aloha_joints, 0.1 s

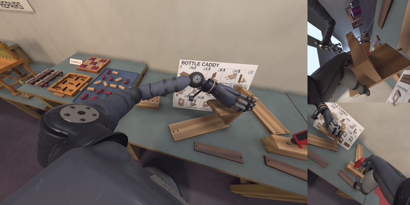R joints 74 80 -44 110 97 -82 2, 468 -363 315, 0 0 -100, 87 49 0, 7, tips 18 31 106, 18 62 107, 7 44 74, -10 41 66, -21 39 60. L joints 52 27 -51 94 101 -39 -122, 600 -53 205, 75 -60 -27, 62 79 -4, 95, tips 16 11 123, 21 -99 125, 4 -99 125, -12 -100 122, -27 -94 107. Torso joints 662. Base. Head 40 51. Camera 110 48 568, 48 41 -77, 64 -77 0
[0.903, 0.472, -0.897, 1.633, 1.758, -0.687, -2.126, 0.99, 0.016, 0.011, 0.123, 0.021, -0.099, 0.125, 0.004, -0.099, 0.125, -0.012, -0.100, 0.122, -0.027, -0.094, 0.107, 1.290, 1.397, -0.768, 1.918, 1.697, -1.434, 0.028, 0.07, 0.018, 0.031, 0.106, 0.018, 0.062, 0.107, 0.007, 0.044, 0.074, -0.010, 0.041, 0.066, -0.021, 0.039, 0.060, 0.662, 0.000, 0.000, 0.000, 0.699, 0.886]

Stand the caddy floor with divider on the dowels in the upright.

[0.841, 0.411, -0.857, 1.581, 1.788, -0.656, -2.317, 0.84, 0.015, -0.032, 0.126, 0.020, -0.074, 0.125, 0.004, -0.085, 0.124, -0.012, -0.096, 0.123, -0.028, -0.092, 0.108, 1.290, 1.399, -0.768, 1.921, 1.699, -1.433, 0.029, 0.07, 0.018, 0.031, 0.106, 0.018, 0.062, 0.107, 0.006, 0.044, 0.074, -0.010, 0.040, 0.065, -0.021, 0.039, 0.059, 0.662, 0.000, 0.000, 0.000, 0.697, 0.887]
